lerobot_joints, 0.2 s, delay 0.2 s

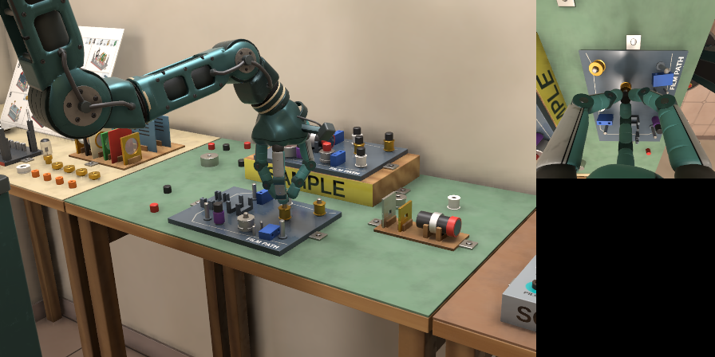R joints 26 4 96 -10 -61 -163, 424 -185 61, 1 0 -100, -76 65 0, 11, tips 0 -14 152, 12 7 153, -12 7 152. Torso joints 785. Base. Camera -523 -674 480, 82 45 -35, 46 -89 -6
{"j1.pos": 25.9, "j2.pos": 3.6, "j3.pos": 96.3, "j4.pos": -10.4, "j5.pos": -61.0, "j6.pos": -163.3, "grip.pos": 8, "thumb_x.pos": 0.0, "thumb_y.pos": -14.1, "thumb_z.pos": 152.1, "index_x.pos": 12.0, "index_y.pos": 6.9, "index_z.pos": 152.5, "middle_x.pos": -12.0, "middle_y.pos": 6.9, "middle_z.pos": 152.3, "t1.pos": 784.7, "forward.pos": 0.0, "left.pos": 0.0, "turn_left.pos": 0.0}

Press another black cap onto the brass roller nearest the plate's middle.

{"j1.pos": 26.0, "j2.pos": 3.5, "j3.pos": 94.4, "j4.pos": -10.5, "j5.pos": -59.1, "j6.pos": -163.0, "grip.pos": 0, "thumb_x.pos": 0.0, "thumb_y.pos": -7.5, "thumb_z.pos": 149.2, "index_x.pos": 3.1, "index_y.pos": 2.0, "index_z.pos": 147.6, "middle_x.pos": -3.9, "middle_y.pos": 1.9, "middle_z.pos": 148.1, "t1.pos": 784.7, "forward.pos": 0.1, "left.pos": 0.0, "turn_left.pos": 0.0}
